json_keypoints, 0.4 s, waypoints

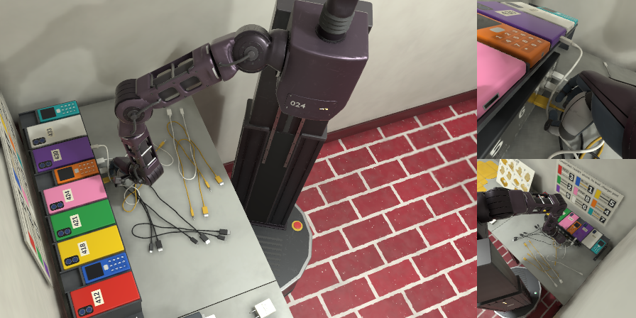R 152 -501 24, 21 -36 -91, -86 -51 0, 7, tips 15 25 91, 15 54 92, 6 36 63, -8 34 53, -18 33 48. Base. Camera 910 -199 1450, -54 4 -84, -12 98 12
{"arm": {"points": [126.5, -457.7, 132.6, 163.9, -494.5, 23.8, 140.2, -508.4, 23.8], "thumb": [14.6, 25.0, 90.6], "index": [14.7, 54.1, 91.8], "middle": [5.7, 36.0, 62.6], "ring": [-8.3, 33.9, 53.2], "little": [-18.2, 33.1, 47.7]}, "base": [0.0, 0.0, 0.000]}

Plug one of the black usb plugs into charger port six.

{"arm": {"points": [111.6, -431.7, 155.2, 148.5, -468.6, 46.4, 125.4, -482.2, 46.4], "thumb": [14.6, 25.6, 91.1], "index": [15.0, 53.2, 91.5], "middle": [5.7, 36.1, 62.9], "ring": [-8.3, 33.9, 55.5], "little": [-18.1, 33.1, 48.4]}}
